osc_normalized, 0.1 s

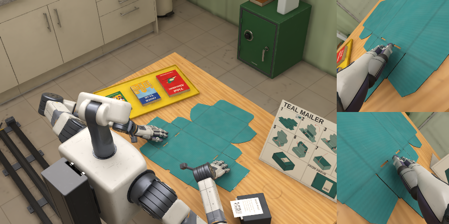R 472 -109 -15, 3 0 -100, 96 29 3, 32, tips 55 104 74, 27 146 94, 5 156 98, -18 145 97, -40 121 88. L 439 264 -15, 2 -1 -100, -94 34 -2, 31, tips 56 -104 74, 27 -143 96, 4 -156 99, -18 -145 97, -40 -123 85. Base. Camera -428 -854 1500, 49 54 -68, 70 -71 -6

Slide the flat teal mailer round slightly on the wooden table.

[0.008, 0.000, 0.069, 0.005, -0.002, 0.006, 0.37, 0.000, 0.000, 0.000, 0.001, -0.011, 0.008, 0.000, 0.002, -0.007, 0.000, 0.000, 0.000, 0.000, 0.000, 0.000, 0.004, -0.002, 0.065, 0.000, 0.000, 0.000, 0.46, 0.000, 0.000, 0.000, 0.000, 0.000, 0.000, 0.003, 0.007, 0.005, 0.000, 0.000, 0.000, 0.000, 0.000, 0.000, 0.000, 0.000, 0.000]
